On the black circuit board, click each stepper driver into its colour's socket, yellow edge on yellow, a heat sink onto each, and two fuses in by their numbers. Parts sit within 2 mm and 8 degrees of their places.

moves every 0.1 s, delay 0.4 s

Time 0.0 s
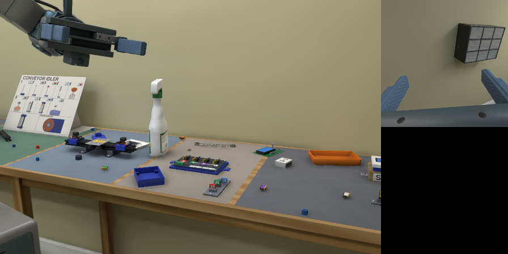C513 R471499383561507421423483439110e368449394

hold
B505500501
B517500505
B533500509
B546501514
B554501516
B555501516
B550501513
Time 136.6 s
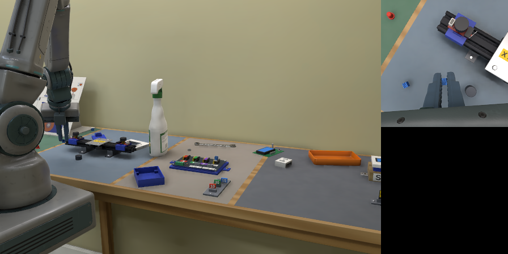C513 R400578541490593535598503518008e424454468

R554499487501511500500e523503476
R555499488502511500500e519503478
R555500490503511499500e519505480
R555500491503511498500e517505482
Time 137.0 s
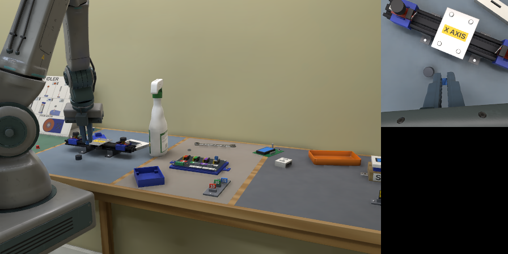C513 R422578534496593536600503503008e435455458

R555501491504511498500e513504487
R555501493504511498500e510504491
R556501494505511497500
R556502495505511497500
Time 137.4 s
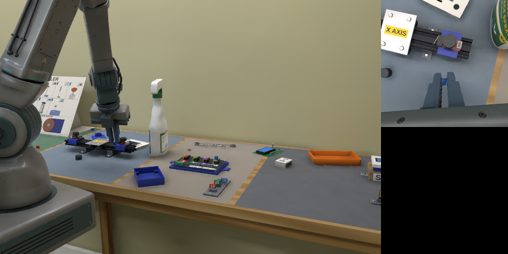C513 R445578529502592539599503487008e444457449

R555503497505510497500
R555504498505509497500
R549506499504506497500
R540506500502504498500
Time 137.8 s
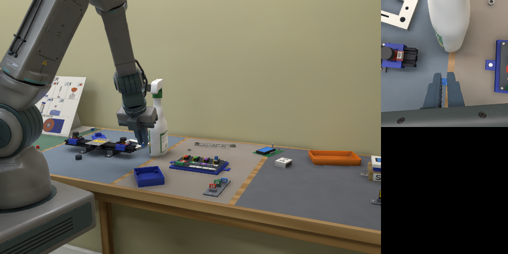C513 R469579526512589544596501472008e449459446

R528507501
R517507501501501499500
R508505500
hold
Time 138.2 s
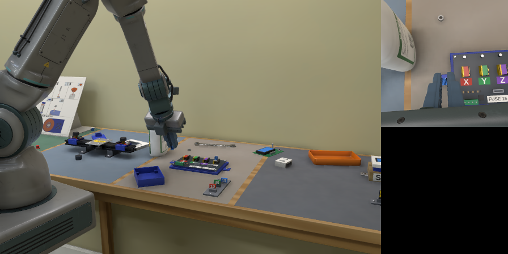C513 R490581526520586548592500461008e457464447

hold
hold
hold
hold
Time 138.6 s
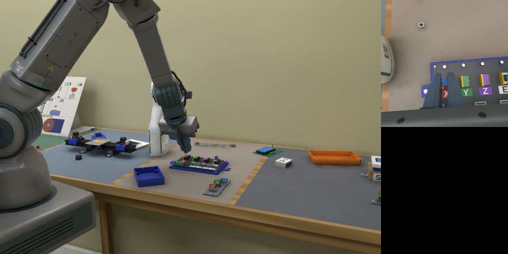C513 R497583526521585548592500460008e459466448

R499503500
R498505499500501500500
R499505500
R500504500
R501506499
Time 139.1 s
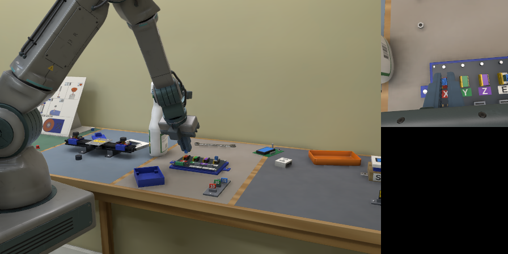C513 R497583526521585548592500460008e459465449

R500507500
R500510500
R500511500
R500510500
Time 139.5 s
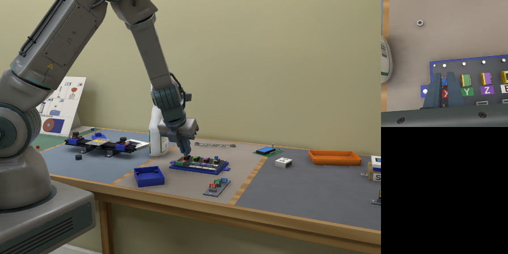C513 R497585526522585548591500459008e457465453

hold
hold
R500503500
R500500500
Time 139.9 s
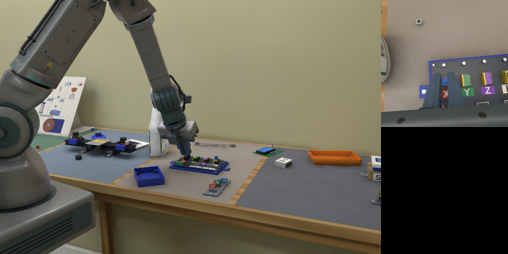C513 R497587526523584549591499459008e455465457

R499499500
hold
hold
R499499500500500500511
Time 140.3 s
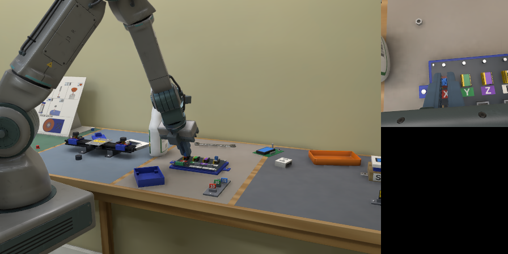C513 R497587526522585548591499459008e456465455

R499500500
hold
hold
hold
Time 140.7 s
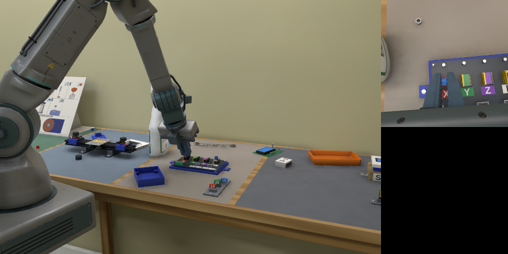C513 R497587526522585548591499459008e456465455

hold
hold
R500494500
R498487500
R486485501500499500500
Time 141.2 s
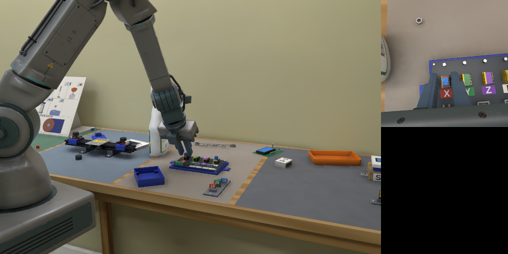C513 R496587526522585548591499459019e456465455

R471487504499497500503
R456491508498493500500
R449494508498489500500
R445497508497486500500
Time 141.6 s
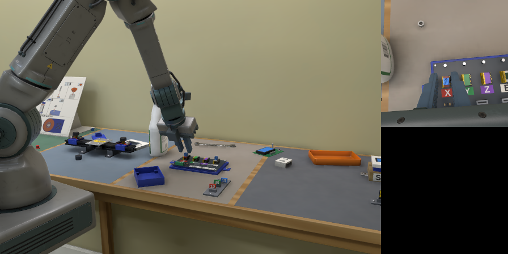C513 R494583526522585548591500459019e455463451

R444498508497486500500
R445500507498486500500
R444501507498485500500
R444501506498485500500
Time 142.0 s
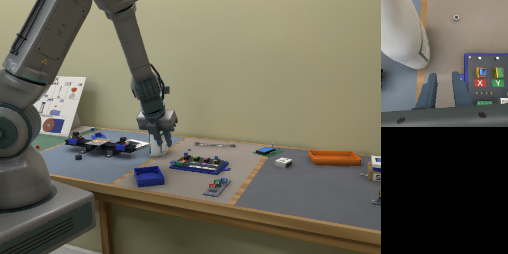C513 R474579529515586548596498473022e446458452

R444501505498485500500
R444500505499485500500
R444501505499485500500
R444501505500485501500
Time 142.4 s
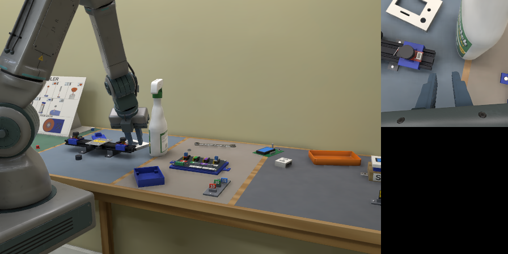C513 R450579532506588547600497494022e437455456

R444501504500485501500
R445500503500485501500
R444501503500485501500
R444502503500485501500
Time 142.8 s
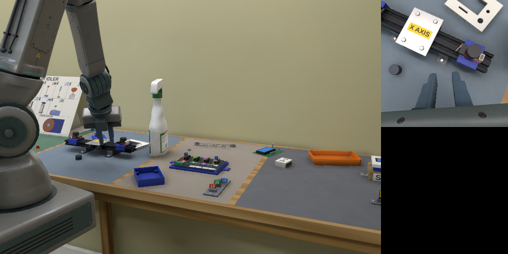C513 R426579534495589546599497516022e428453460

R444503502501485502500
R444504501501485502500
R445506501501486502500
R452508501501490502500
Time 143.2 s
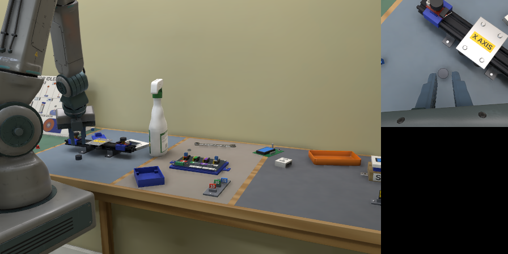C513 R402580535485589544593498537022e420452465

R461511501500493502500
R476512500500496501500
R489513500
R497508500
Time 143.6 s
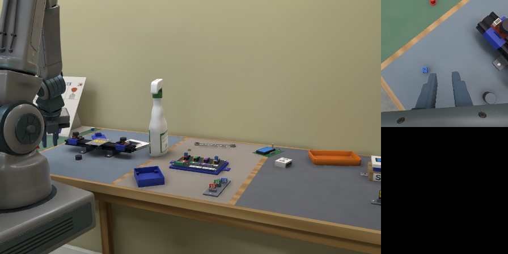C513 R380582536474587541584499554022e409453472

hold
hold
hold
hold
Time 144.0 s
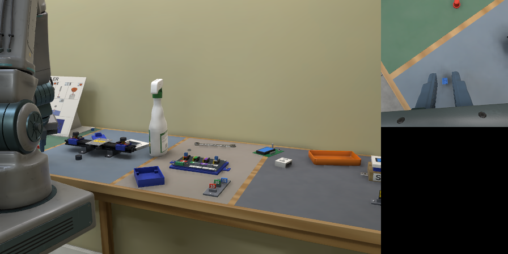C513 R373587536472587540582500557022e403456478

hold
R500504499e490502503
R500509499500501500500
R499511500
R501510501
